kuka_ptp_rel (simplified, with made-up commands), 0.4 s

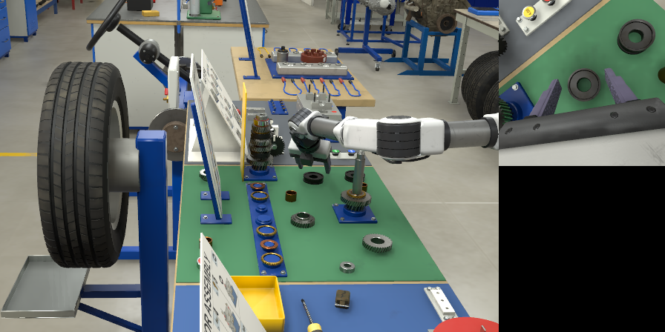R joints -12 89 102 83 55 54 60, 687 -400 46, -28 -55 -78, -90 45 1, 72. Torso joints 684. Base. Camera 1024 1284 748, -8 -92 -38, -100 7 4

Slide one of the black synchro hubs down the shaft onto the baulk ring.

PTP_REL {A1 0.55, A2 -2.00, A3 1.00, A4 -1.33, A5 0.92, A6 -0.86, A7 1.23}
